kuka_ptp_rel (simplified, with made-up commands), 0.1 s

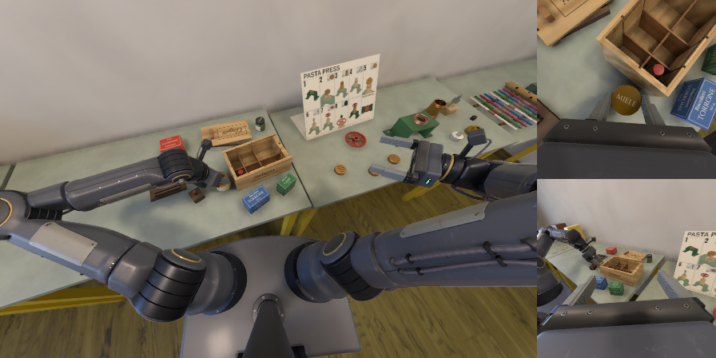R joints 48 -2 -15 115 54 98 49, 311 -331 274, 57 79 -21, 80 -59 -6, 110. L joints 59 57 89 132 92 -65 38, 398 146 75, 36 -25 -90, -57 -82 0, 52. Torso joints 493. Base. Camera 39 -6 651, 50 -5 -86, -9 -100 0

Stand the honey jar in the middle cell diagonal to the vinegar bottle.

L: PTP_REL {A1 -0.46, A2 -1.69, A3 3.44, A4 -1.69, A5 3.91, A6 -2.26, A7 -0.81}
L: GRIP(46.6)
